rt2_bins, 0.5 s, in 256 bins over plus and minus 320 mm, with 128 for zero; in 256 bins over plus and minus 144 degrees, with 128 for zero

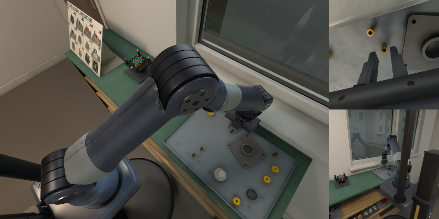R 585 -224 51, 0 0 -100, 2 -100 0, 24. Base. Camera 207 -234 691, 32 40 -86, 70 -71 -7

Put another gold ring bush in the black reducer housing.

0 128 128 122 128 128 128 200 128 128 128
